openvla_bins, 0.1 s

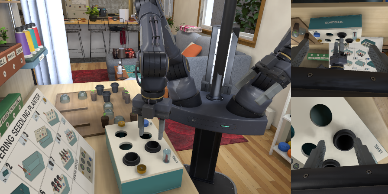R 18 114 659, -2 91 41, 95 15 -29, 52. L 315 -15 635, -69 68 25, 8 41 -91, 110. Base. Camera 1364, 2 -91 -41

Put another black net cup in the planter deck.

118 120 147 128 132 130 132 128 128 128 128 128 128 255 128 128 128
